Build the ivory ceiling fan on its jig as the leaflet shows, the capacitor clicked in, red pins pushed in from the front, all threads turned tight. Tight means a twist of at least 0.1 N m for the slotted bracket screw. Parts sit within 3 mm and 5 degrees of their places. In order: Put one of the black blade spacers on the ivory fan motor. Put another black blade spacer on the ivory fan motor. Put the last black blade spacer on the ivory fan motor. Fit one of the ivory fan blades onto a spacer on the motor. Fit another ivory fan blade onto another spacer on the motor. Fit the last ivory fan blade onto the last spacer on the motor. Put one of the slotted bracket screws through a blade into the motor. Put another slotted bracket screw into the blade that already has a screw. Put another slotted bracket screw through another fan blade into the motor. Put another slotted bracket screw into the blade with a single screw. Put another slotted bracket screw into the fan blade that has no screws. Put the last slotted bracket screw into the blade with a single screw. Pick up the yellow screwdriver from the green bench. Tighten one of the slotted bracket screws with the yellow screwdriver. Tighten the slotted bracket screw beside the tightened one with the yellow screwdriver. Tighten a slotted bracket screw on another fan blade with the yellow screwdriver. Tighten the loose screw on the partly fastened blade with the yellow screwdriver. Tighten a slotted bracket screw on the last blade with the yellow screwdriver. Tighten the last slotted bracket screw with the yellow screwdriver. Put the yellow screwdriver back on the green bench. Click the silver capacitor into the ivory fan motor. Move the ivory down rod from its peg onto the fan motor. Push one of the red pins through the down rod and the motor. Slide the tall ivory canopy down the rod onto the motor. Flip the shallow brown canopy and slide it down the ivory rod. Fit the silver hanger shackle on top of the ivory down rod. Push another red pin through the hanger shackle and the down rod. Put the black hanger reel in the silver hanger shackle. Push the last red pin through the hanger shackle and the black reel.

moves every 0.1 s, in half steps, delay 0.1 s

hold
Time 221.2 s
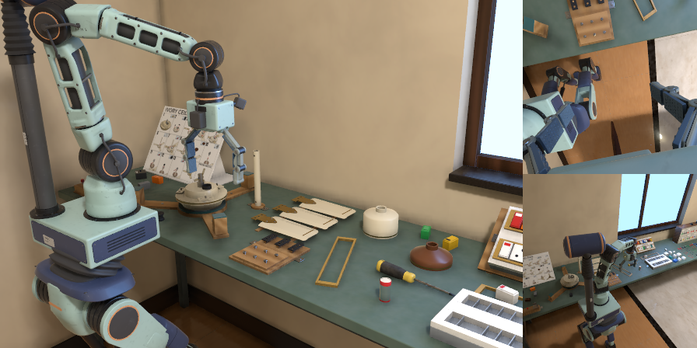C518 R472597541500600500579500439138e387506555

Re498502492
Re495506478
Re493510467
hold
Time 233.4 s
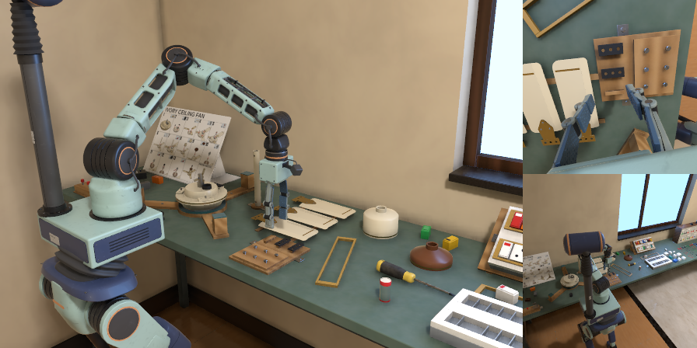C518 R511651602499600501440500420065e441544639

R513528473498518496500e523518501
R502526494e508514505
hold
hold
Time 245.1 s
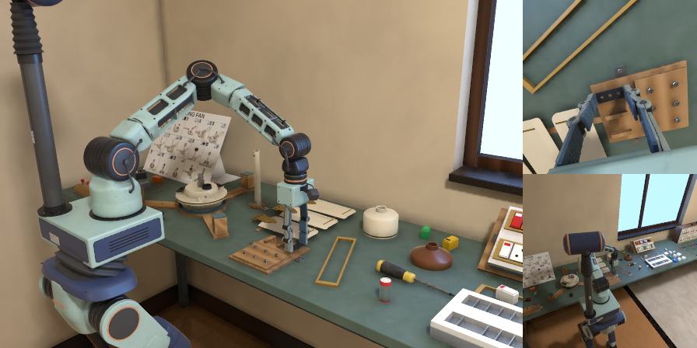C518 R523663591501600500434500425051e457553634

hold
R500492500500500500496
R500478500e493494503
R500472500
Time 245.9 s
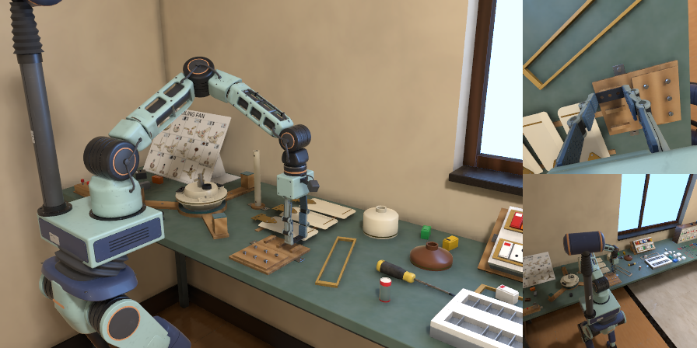C518 R523657591501600500434500425051e455550634

hold
R485494516500504500500
R467488536500510500500
R448482554497514501500e435484537
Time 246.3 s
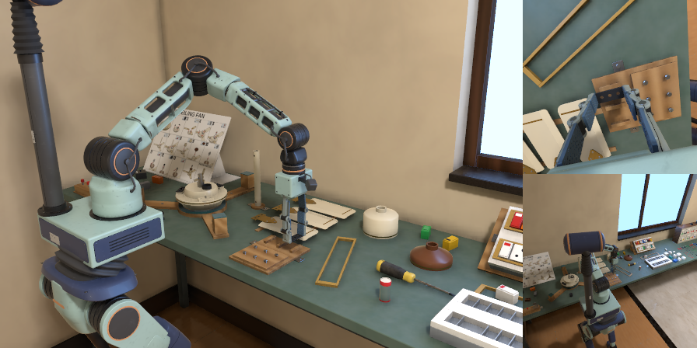C518 R519655595501600500431501428051e450549636

R434480569497514501500e418486545
R425478578499516502500e405482543
R420478582499516502500e401482535
R420480582499516502500e398484529
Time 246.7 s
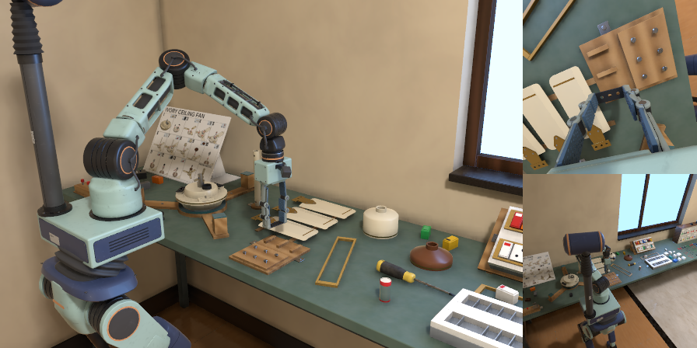C518 R504651611501600499423500436051e430545645

R418480582499516502500e395488525
R418482582501514503500e395492518
R418484582501514503500e398496510
R418484582502516501500e397498504
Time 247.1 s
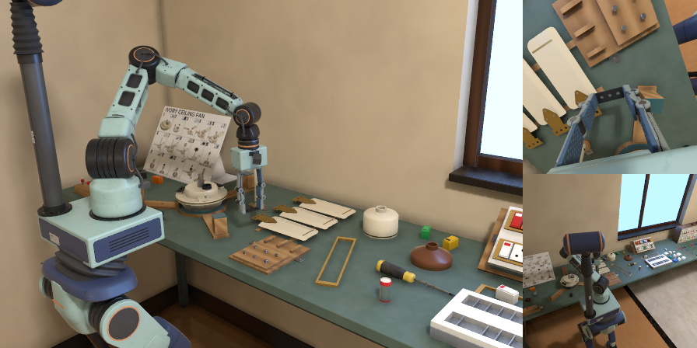C518 R485646629501600498416499446051e405543649

R418484582502516501500e398502498
R417486580502514501500e403506494
R416488581502514501500e407508489
R417488580502516501500e412510485
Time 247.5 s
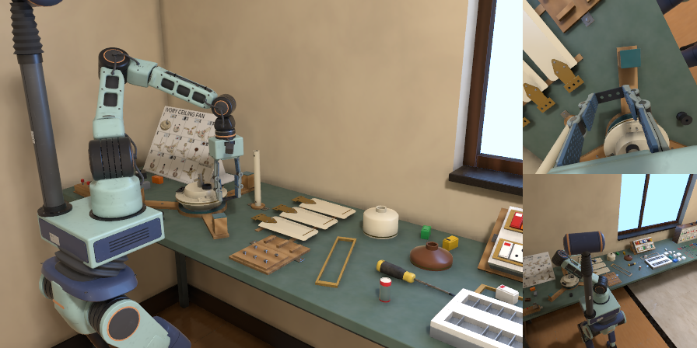C518 R466643648501600499410500456051e383544648

R419490576502516501500e421514482
R427494567502516501500e434514483
R442502553502514501500e453514488
R469516530503508502500
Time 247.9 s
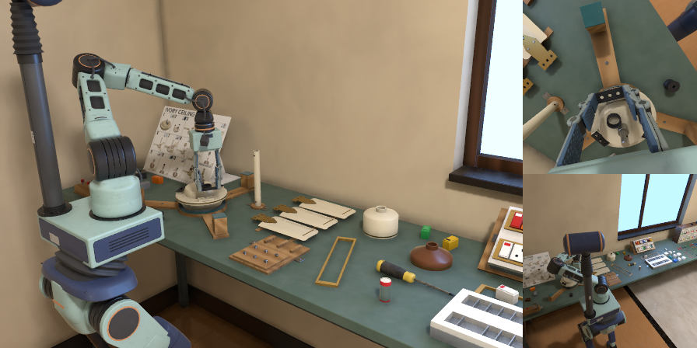C518 R450642662501600500406501467051e367547645

R491526511
R502520501
hold
hold
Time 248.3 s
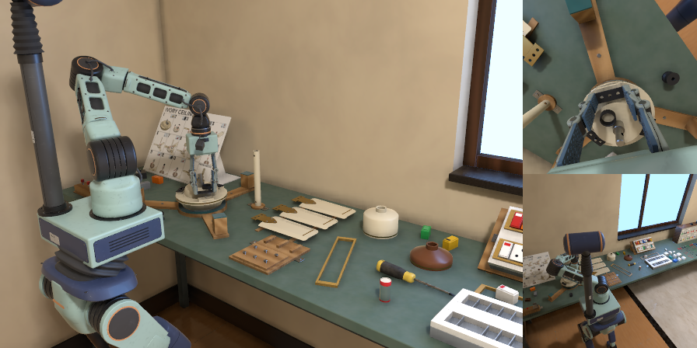C518 R449646664500600501405500468051e367548645

hold
R501502498
R501506498
R502510501
R502512501499502497500
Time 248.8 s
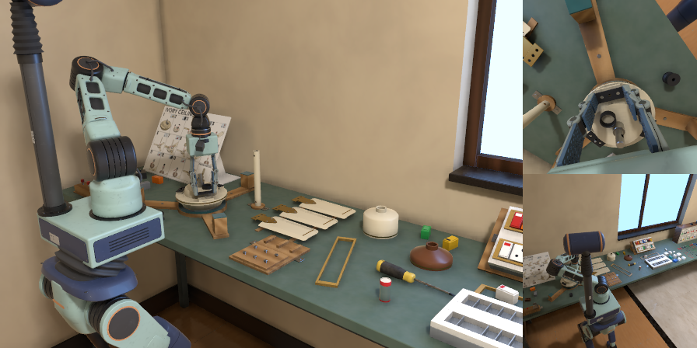C518 R449647663500600501405500468051e368549646

R502512501
R500510500
R500510500
R500510500
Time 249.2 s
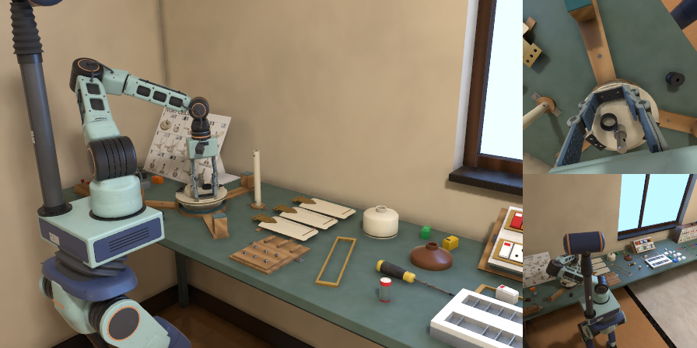C518 R449649664501600501405501468051e367550646

R500510500
R501508498
hold
R500500500
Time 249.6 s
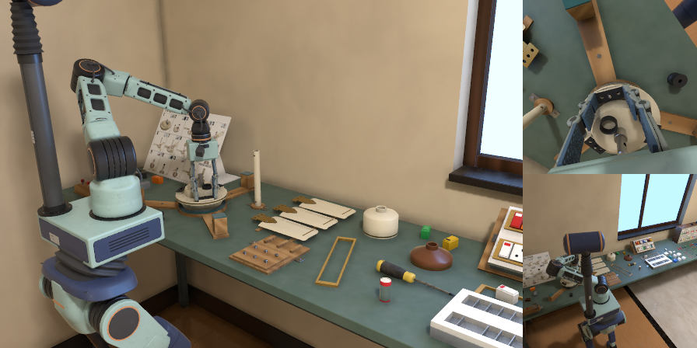C518 R449651664501600501405501468051e368551647

hold
hold
R500500500500500500510
hold
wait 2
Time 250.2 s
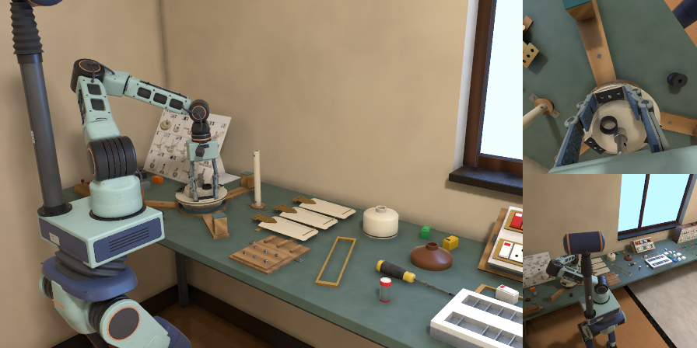C518 R449651664501600501405501468062e368551647

R500488500
R500470500e495492492
R514466493500494500530e507490497
R539484480496486499500
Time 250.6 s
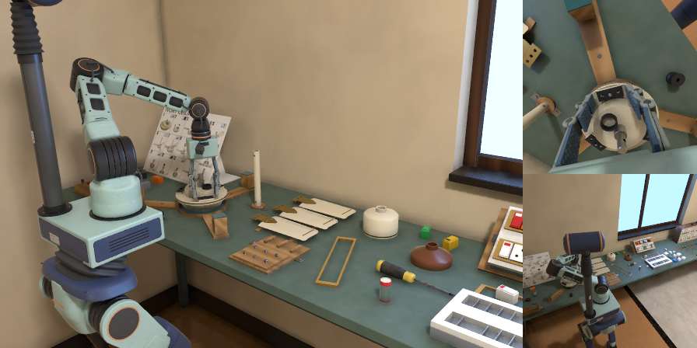C518 R449648664501600501405501468062e367550646

R568504468494482498500
R591514456496480499500
R602516450497480501500e600504530
R603518448497480501500e601510525
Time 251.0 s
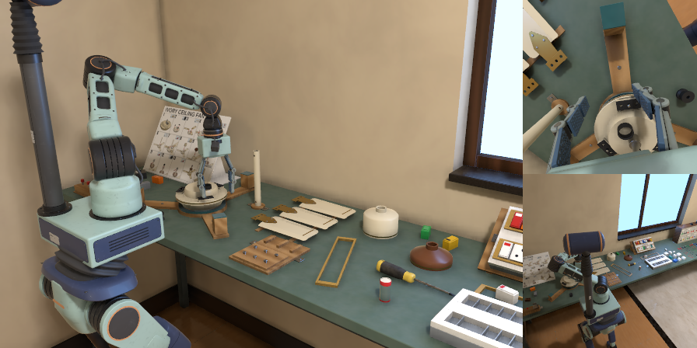C518 R466647655501600497411500455092e385549652

R603518448498480499500e605510518
R605516449501478498500e606508509
R604518451503478499500e609508502
R601518451502476501500e609510494
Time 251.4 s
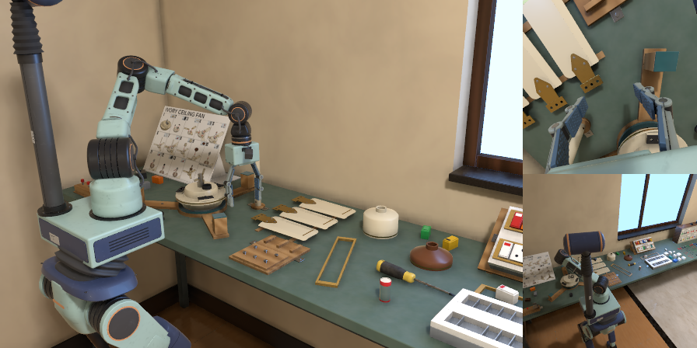C518 R489651644501600497419499441092e409551654

R593516456503474499500e600510486
R579514463506474499500e584506481
R551516476506480499500e560506484
R522524488503490499500e528512497
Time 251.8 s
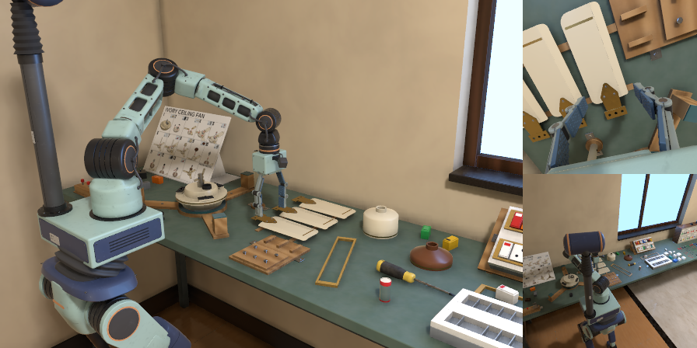C518 R508655635500600500432500427092e429553651

R504524498e508512503
hold
hold
hold
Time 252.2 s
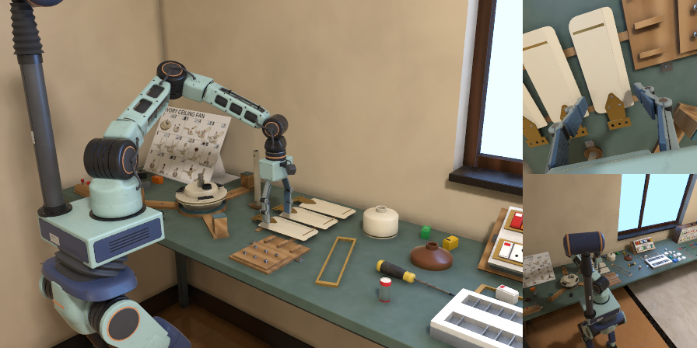C518 R510659634501600501434501425092e430554651

hold
R500510500
R500520500
R499526502
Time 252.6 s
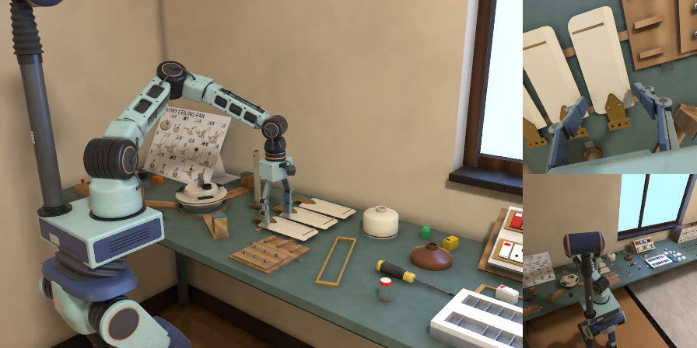C518 R510661634501600501434501425092e430555652

R499524502
R500522500500498500500
R498518499
R498512499
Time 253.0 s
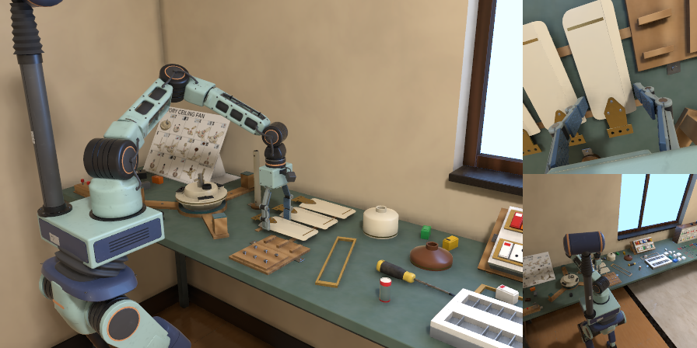C518 R509666635500600501434501425092e432557652

R500504500
hold
R500498500500500500489
hold
R500500500
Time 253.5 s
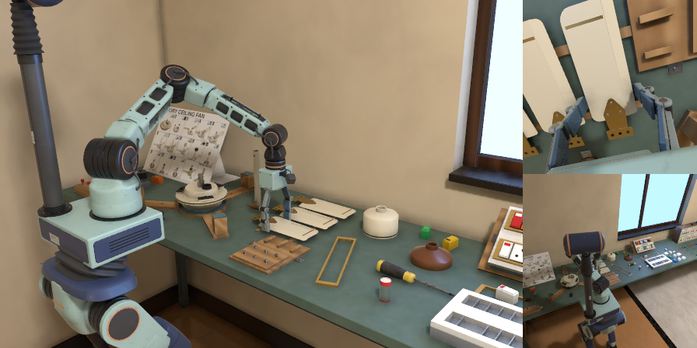C518 R509666635501600501434501425089e432558652

hold
R500498500
R500478500500500500495
R500458500e488484497
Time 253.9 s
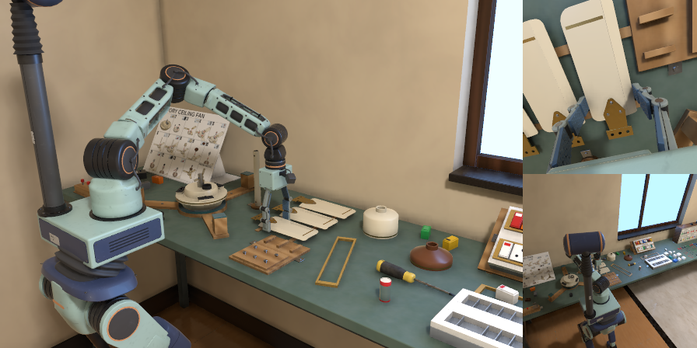C518 R509666635500600501434501425084e431556652

R500452500
R499460502
R500478500
hold
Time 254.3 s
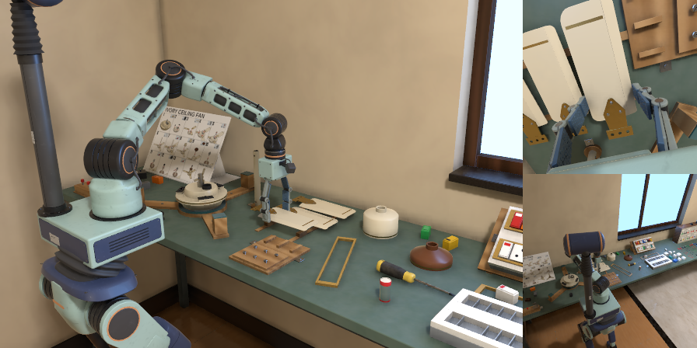C518 R509656635501600501434501425084e429553651

hold
R500500500
R500494500500498500500
R496474499499486502500
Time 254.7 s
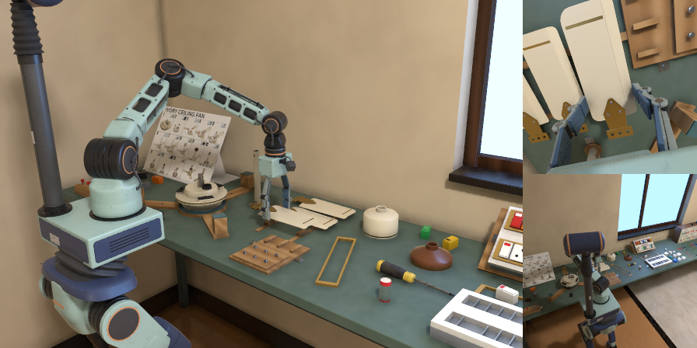C518 R509656635500600501434501425084e429553651

R488450500498470503500
R474432500497454508500e478458483
R460424500498442511500e471452479
R446430503497436512500
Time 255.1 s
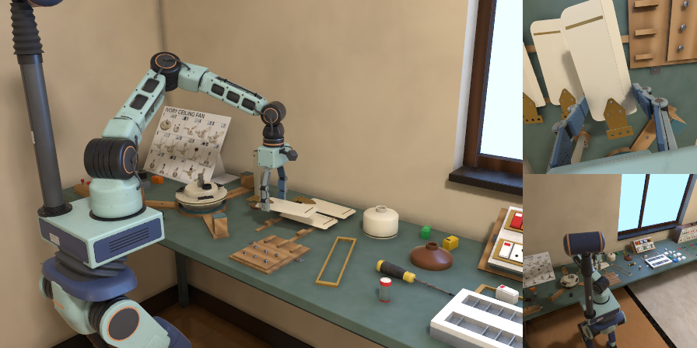C518 R505644634497600499457498410084e424543647

R436442503498436513500
R431454507500436514500
R426462511503434514500e454452468
R420468517506434513500e449454464
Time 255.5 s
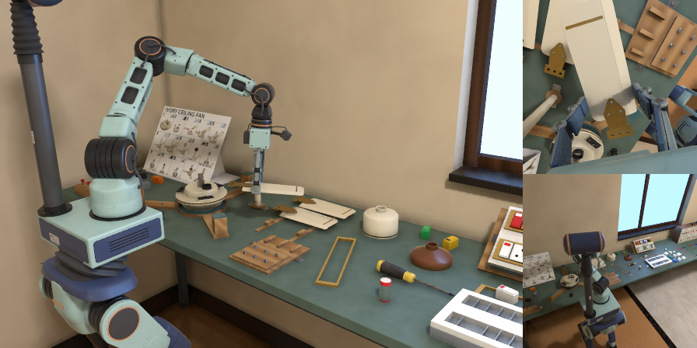C518 R491632636489599495507496400084e414531639

R419472519506436513500e451454461
R416478522507434512500e453456455
R418484527508434510500e455458452
R418486530510436511500e461462450
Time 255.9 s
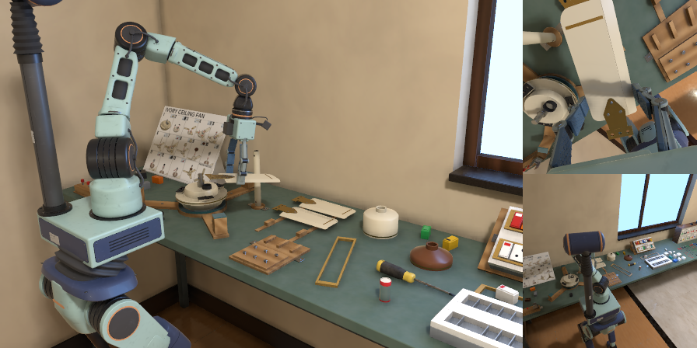C518 R473627640485599493554503416084e403521629

R419488533511436509500e466466449
R418494537512436508500e471470450
R416496541512436508500e475474450
R419498543513436506500e482478455
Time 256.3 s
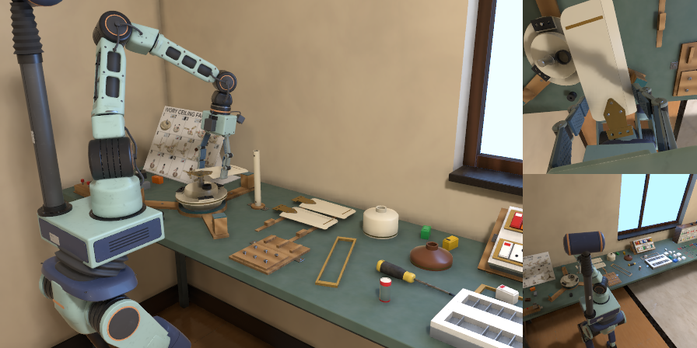C518 R454625648482598492587512453084e396515618

R422500547513434506500e485482461
R422502550514434504500e487488472
R425506553512434503500
R428510556513436502500
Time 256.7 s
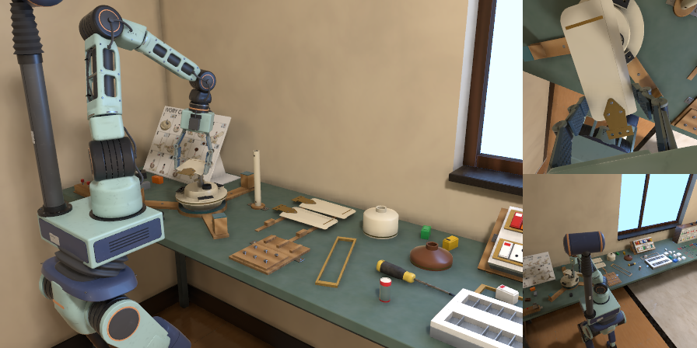C518 R439625657483598493598517497084e393512612

R431512558513438502500
R434514557513436499500
R437518559512436496500
R442522560512434496500e477514521
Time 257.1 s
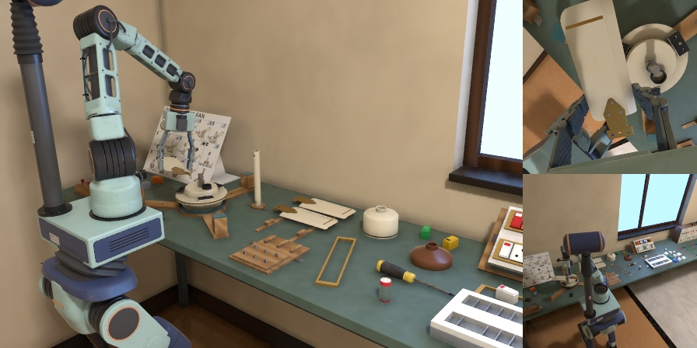C518 R421628671487599494584514552084e389513613

R447528559512436496500e474516526
R450536558512436493500
R457542555510436492500
R470552542508442491500
